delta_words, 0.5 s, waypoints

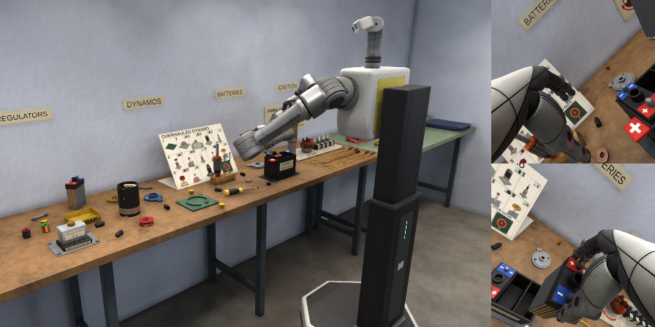R 246 424 2149, 0 100 0, -67 0 74, 78, tips 11 2 134, 26 96 135, 7 96 136, -11 47 60. L 85 535 1999, -21 96 21, 49 28 -83, 92, tips 10 3 134, 26 -105 135, 7 -105 135, -11 -43 71. Base. Camera 1538, 0 30 95, 100 -1 0

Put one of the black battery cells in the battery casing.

R left 54 down 23 near 46 tipaway 0 close 15t502540495i499480499m499480497r500500500 L left 86 up 26 near 82 tipaway 9 cw 12 tipleft 17 open 2t500501500i500499500m500499500r500500500
